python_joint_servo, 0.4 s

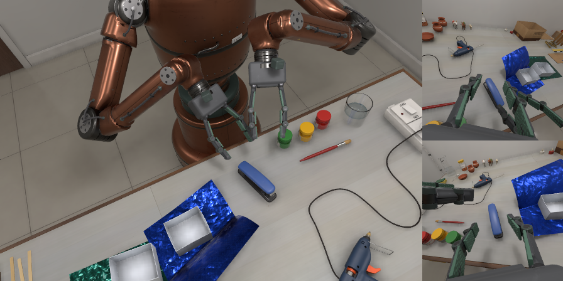R joints 39 46 -20 138 -149 91 44, 570 -124 133, 77 20 -60, 26 -97 0, 80. L joints 69 34 -37 119 -143 91 48, 615 -48 207, 71 -35 -61, -44 -90 0, 60. Torso joints 272. Camera 1038 -330 935, -54 15 -83, 42 90 -10
right.servo_j([0.683, 0.799, -0.353, 2.409, -2.598, 1.585, 0.759])
right.gripper.move(0.080)
left.servo_j([1.201, 0.591, -0.643, 2.085, -2.490, 1.588, 0.829])
left.gripper.move(0.060)
torso.move(0.272)

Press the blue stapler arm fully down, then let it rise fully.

finish()
